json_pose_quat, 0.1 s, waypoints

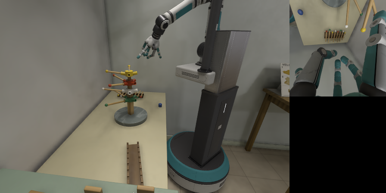R 320 372 429, 50 12 -86, 86 3 50, 17, tips 0 -16 146, 112 -36 130, 10 13 146, -10 14 146, -111 -36 131. Base. Camera -561 1008 576, 75 -52 -41, -57 -82 0
{"arm": {"position": [0.320, 0.372, 0.429], "rotation": [0.146, 0.660, 0.703, 0.220], "gripper": 0.017, "thumb": [0.000, -0.016, 0.146], "index": [0.112, -0.036, 0.130], "middle": [0.010, 0.013, 0.146], "ring": [-0.010, 0.014, 0.146], "little": [-0.111, -0.036, 0.131]}, "base": [0.000, 0.000, 0.000]}

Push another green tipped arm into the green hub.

{"arm": {"position": [0.347, 0.380, 0.414], "rotation": [0.114, 0.681, 0.683, 0.238], "gripper": 0.018, "middle": [0.010, 0.014, 0.147], "ring": [-0.010, 0.013, 0.147], "little": [-0.114, -0.037, 0.128]}}
